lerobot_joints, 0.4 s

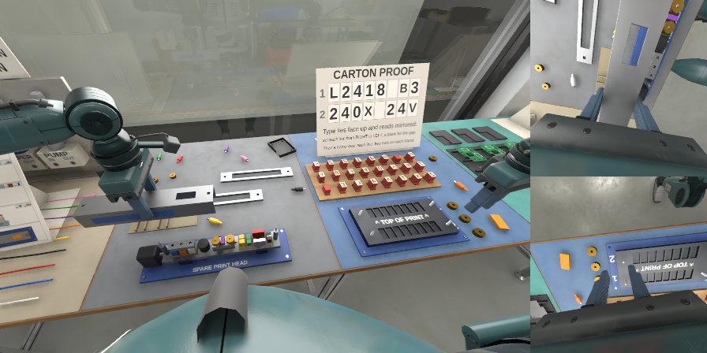R joints 86 97 -90 99 -90 86 -5, 331 -545 915, -1 0 -100, -12 99 1, 34. L joints 99 49 -99 113 94 -86 -27, 419 196 944, 0 0 -100, -100 -1 0, 49. Torso joints 371. Base. Head -8 45. Camera 110 -11 1302, 70 -10 -71, -14 -99 0
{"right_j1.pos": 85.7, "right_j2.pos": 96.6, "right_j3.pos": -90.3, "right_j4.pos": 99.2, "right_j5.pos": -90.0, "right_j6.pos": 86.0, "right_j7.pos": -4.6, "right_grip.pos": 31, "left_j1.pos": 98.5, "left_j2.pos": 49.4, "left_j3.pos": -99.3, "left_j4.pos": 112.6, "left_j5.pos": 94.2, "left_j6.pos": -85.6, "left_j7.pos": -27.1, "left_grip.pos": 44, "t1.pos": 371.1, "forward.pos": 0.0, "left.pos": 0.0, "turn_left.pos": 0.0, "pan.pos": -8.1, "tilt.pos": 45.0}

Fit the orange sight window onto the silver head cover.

{"right_j1.pos": 80.9, "right_j2.pos": 91.7, "right_j3.pos": -91.1, "right_j4.pos": 71.3, "right_j5.pos": -86.8, "right_j6.pos": 80.8, "right_j7.pos": -9.2, "right_grip.pos": 35, "left_j1.pos": 98.6, "left_j2.pos": 49.4, "left_j3.pos": -99.3, "left_j4.pos": 112.6, "left_j5.pos": 94.2, "left_j6.pos": -85.7, "left_j7.pos": -27.1, "left_grip.pos": 35, "t1.pos": 371.2, "forward.pos": 0.0, "left.pos": -0.1, "turn_left.pos": 0.0, "pan.pos": -8.0, "tilt.pos": 45.0}
